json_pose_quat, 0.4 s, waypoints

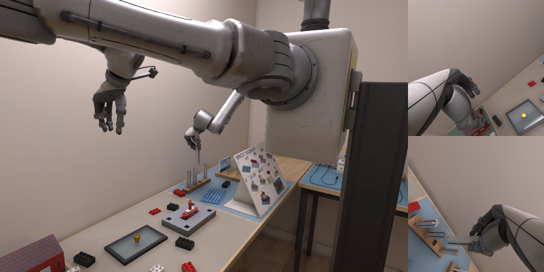R 657 -360 1049, 0 -59 -81, 100 0 0, 13, tips 16 36 136, 25 65 137, 6 65 137, -11 41 64. L 543 240 1249, 0 0 -100, -100 10 0, 47, tips 13 -19 134, 26 -82 136, 7 -83 136, -11 -43 71. Base. Camera -82 701 1387, 54 -82 -21, -83 -55 2
{"right": {"position": [0.657, -0.360, 1.049], "rotation": [0.221, 0.674, 0.670, -0.219], "gripper": 0.013, "thumb": [0.016, 0.036, 0.136], "index": [0.025, 0.065, 0.137], "middle": [0.006, 0.065, 0.137], "ring": [-0.011, 0.041, 0.064]}, "left": {"position": [0.543, 0.240, 1.249], "rotation": [0.002, 0.671, -0.741, -0.001], "gripper": 0.047, "thumb": [0.013, -0.019, 0.134], "index": [0.026, -0.082, 0.136], "middle": [0.007, -0.083, 0.136], "ring": [-0.011, -0.043, 0.071]}, "base": [0.000, 0.000, 0.000]}

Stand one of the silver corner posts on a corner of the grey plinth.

{"right": {"position": [0.612, -0.212, 1.049], "rotation": [0.216, 0.675, 0.672, -0.215], "gripper": 0.000, "thumb": [0.019, 0.051, 0.132], "index": [0.024, 0.057, 0.135], "middle": [0.006, 0.056, 0.133]}, "left": {"position": [0.543, 0.240, 1.248], "middle": [0.007, -0.084, 0.136]}}
